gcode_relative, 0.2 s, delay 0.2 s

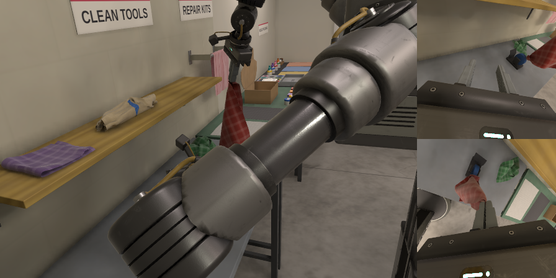R 477 -244 419, 31 -24 -92, 63 -67 39, 2. L 502 139 255, 73 -59 -34, -62 -78 0, 44. Base. Camera 128 759 637, 38 -84 -38, -92 -38 -8

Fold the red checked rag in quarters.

T1 G91 G1 X11.3 Y28.9 Z-1.3 A-0.8 B-0.5 C1.1 S0.0
T2 G91 G1 X-9.5 Y-12.0 Z-10.0 A-0.8 B-1.5 C-2.2 S43.7
